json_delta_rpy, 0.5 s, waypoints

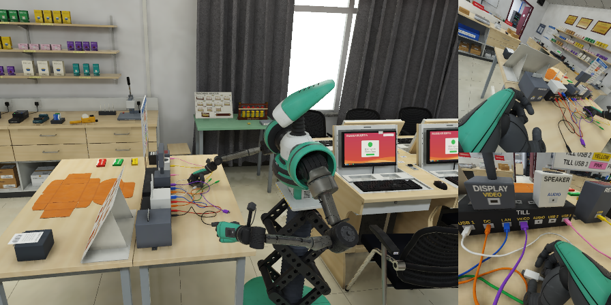R 480 -464 5, 26 45 -86, 86 -50 0, 13, tips 17 27 106, 17 67 108, 7 43 74, -10 40 66, -22 39 59. L 392 286 217, -14 -90 -40, -99 14 1, 14, tips 17 -27 107, 17 -67 108, 7 -43 75, -10 -41 66, -22 -39 60. Base. Camera 568 1395 934, -15 -93 -35, -99 15 3

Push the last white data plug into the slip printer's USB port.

{"right": {"position": {"x": 0.1, "y": -0.8, "z": -9.8}, "rotation": {"roll": 0.0, "pitch": -0.1, "yaw": -0.1}, "thumb": {"thumb_x": 0.0, "thumb_y": -0.1, "thumb_z": 0.0}, "index": {"index_x": -0.1, "index_y": 0.0, "index_z": -0.1}, "middle": {"middle_x": 0.0, "middle_y": 0.0, "middle_z": 0.1}, "ring": {"ring_x": -0.3, "ring_y": 0.1, "ring_z": -0.7}, "little": {"little_x": 0.2, "little_y": -0.2, "little_z": 0.0}}, "left": {"position": {"x": 0.0, "y": 0.0, "z": 0.2}, "thumb": {"thumb_x": 0.3, "thumb_y": 0.3, "thumb_z": 0.2}, "index": {"index_x": -0.1, "index_y": 0.1, "index_z": 0.0}, "middle": {"middle_x": 0.0, "middle_y": 0.0, "middle_z": 0.1}, "ring": {"ring_x": 0.0, "ring_y": 0.0, "ring_z": -0.5}, "little": {"little_x": 0.1, "little_y": 0.0, "little_z": 0.1}}}
